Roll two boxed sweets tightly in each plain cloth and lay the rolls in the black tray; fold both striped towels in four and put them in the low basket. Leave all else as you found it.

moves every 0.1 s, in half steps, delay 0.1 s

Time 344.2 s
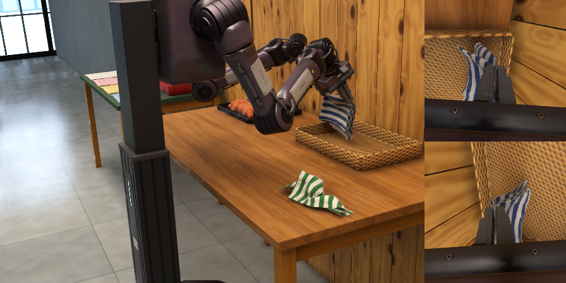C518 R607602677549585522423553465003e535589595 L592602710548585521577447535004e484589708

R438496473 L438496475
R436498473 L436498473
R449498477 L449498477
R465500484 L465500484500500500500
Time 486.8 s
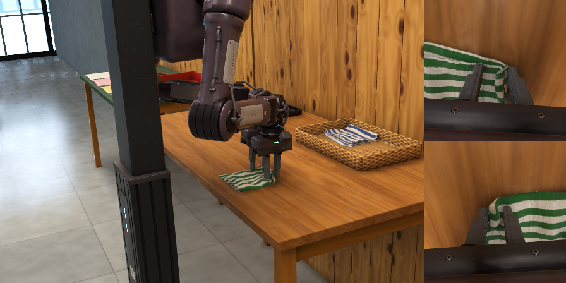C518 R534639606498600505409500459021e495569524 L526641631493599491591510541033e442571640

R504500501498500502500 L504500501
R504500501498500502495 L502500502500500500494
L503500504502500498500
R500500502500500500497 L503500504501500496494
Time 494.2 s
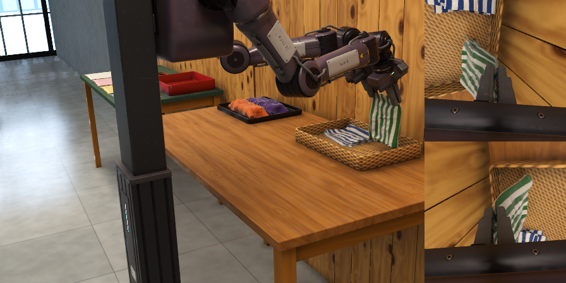C518 R637598643539589523419545463005e548558569 L626596668544589514581454537004e511554652

R520514509 L520512509502500498500
R520514507 L520514509
R518512507500500498500 L516514507
R515512505 L513510506
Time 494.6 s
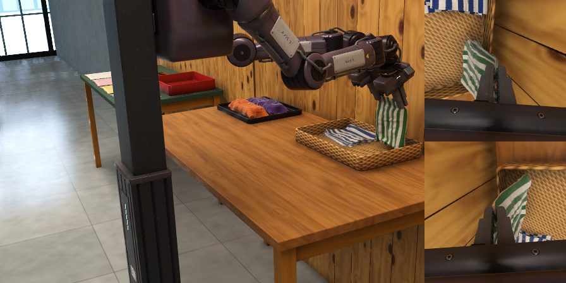C518 R642601645540589524419546464005e552554571 L631600670544588514581454536004e516549653

R511508504502500498500 L511508506
R504504501 L505504503
hold
hold
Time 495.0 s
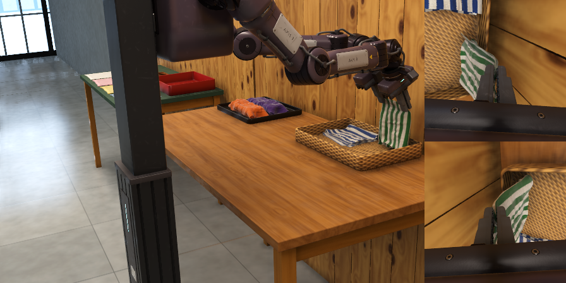C518 R645604646541588524420547464005e554552573 L635602671544588514581454536004e520545653

hold
hold
hold
R496498501 L494496501
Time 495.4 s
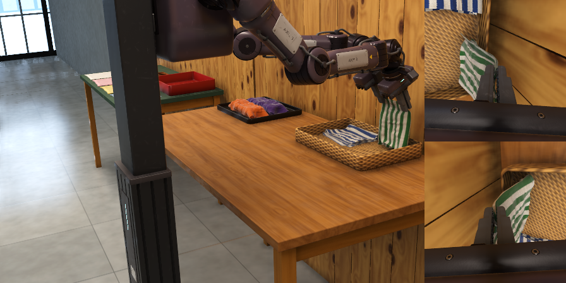C518 R645604646541588525420547464005e554552573 L635602671545588514581453536004e519545653

L492496501
R496496501
hold
hold
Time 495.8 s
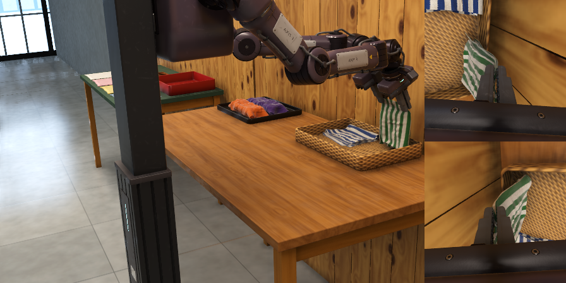C518 R645604647541588525420547464005e554552573 L634602671544588514581453536004e519546653

hold
hold
R502502502500500498500 L502500502501500496500
R509506504501500494500 L507504505503500493500
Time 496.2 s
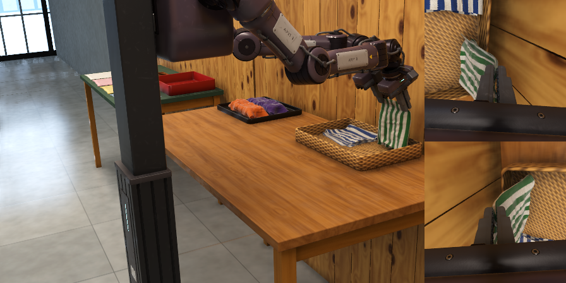C518 R645604647541588525420547464005e554552573 L634602671544588514581453536004e519546653

R511508506503500493500 L510508508503500493500
R511508504503500493500 L510508508503500493500
R509508504503500493500 L507508505503500493500
R507508503 L505508503
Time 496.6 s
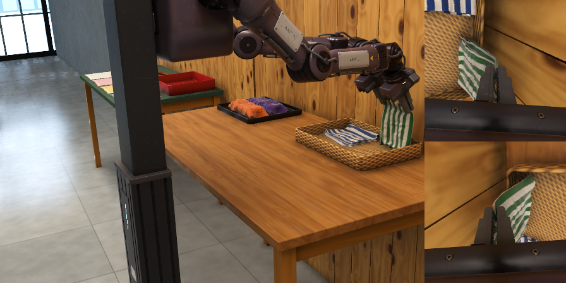C518 R648605648544586526421550464005e555550574 L637604672548586516579450535004e520544654

R502508502502500498500 L503508504502500498500
R500508502 L498506502
R493508497 L489508498
R485504495 L483506495
